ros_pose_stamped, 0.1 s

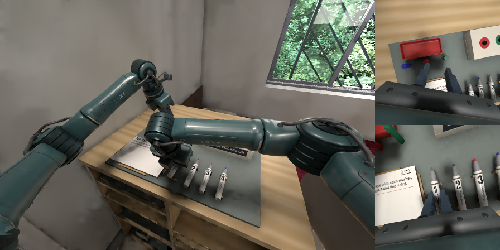R 430 125 45, 36 -4 -93, -19 -98 -3, 14. L 595 209 125, 30 -20 -93, -56 -83 0, 38. Base. Camera 116 19 422, 81 18 -55, 22 -98 0
right_pose: {position: {x: 0.4304, y: 0.1251, z: 0.0451}, orientation: {x: 0.978, y: -0.096, z: 0.185, w: 0.003}}
right_gripper: {position: 0.0144}
left_pose: {position: {x: 0.5954, y: 0.2089, z: 0.1246}, orientation: {x: 0.939, y: -0.289, z: 0.177, w: 0.053}}
left_gripper: {position: 0.0376}
base: {forward: 0.0000, left: 0.0000, turn_left: 0.000}

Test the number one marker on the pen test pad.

right_pose: {position: {x: 0.4304, y: 0.1470, z: 0.0694}, orientation: {x: 0.977, y: -0.147, z: 0.145, w: -0.058}}
right_gripper: {position: 0.0000}
left_pose: {position: {x: 0.5955, y: 0.2088, z: 0.1246}, orientation: {x: 0.939, y: -0.289, z: 0.177, w: 0.053}}
base: {forward: -0.0001, left: -0.0001, turn_left: 0.000}
